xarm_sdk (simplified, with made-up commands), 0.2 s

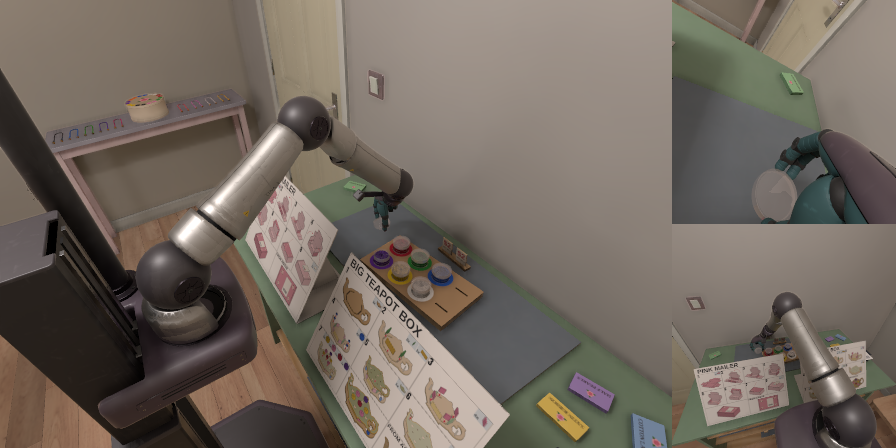R 651 216 102, 1 0 -100, 39 92 0, 48, tips 15 14 124, 25 77 126, 6 77 125, -10 42 56, -22 41 51. Base. Camera 113 -509 816, 36 70 -62, 86 -50 -7
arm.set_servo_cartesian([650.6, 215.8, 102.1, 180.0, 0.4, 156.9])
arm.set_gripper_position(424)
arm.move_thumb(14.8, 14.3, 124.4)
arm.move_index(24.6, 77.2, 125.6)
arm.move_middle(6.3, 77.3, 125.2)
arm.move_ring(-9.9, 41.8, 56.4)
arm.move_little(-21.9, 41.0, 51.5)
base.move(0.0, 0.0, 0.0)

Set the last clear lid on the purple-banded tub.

arm.set_servo_cartesian([611.9, 160.6, 97.6, 180.1, -0.2, 167.4])
arm.set_gripper_position(293)
arm.move_thumb(15.9, 28.4, 122.6)
arm.move_index(23.5, 68.9, 124.5)
arm.move_middle(6.3, 72.2, 124.2)
arm.move_ring(-9.9, 43.7, 55.5)
arm.move_little(-21.7, 41.5, 51.0)
base.move(-0.1, 0.0, 0.0)
